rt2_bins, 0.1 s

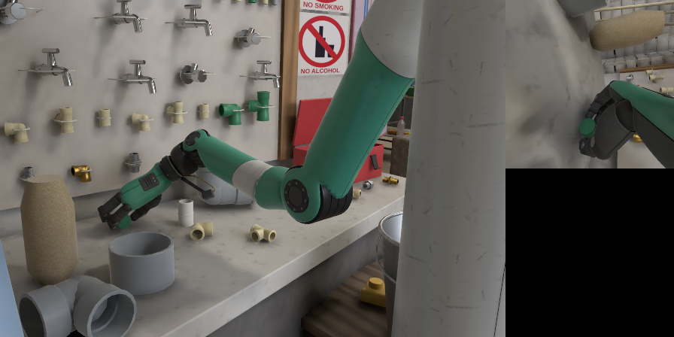R 474 580 26, 44 55 -71, -79 62 0, 41, tips 22 26 153, 30 87 155, 6 88 154. Camera -595 178 428, 97 8 -24, 8 -100 1

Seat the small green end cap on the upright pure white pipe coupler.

0 128 128 128 128 128 128 186 128 129 128 128 126 128 128 127 128
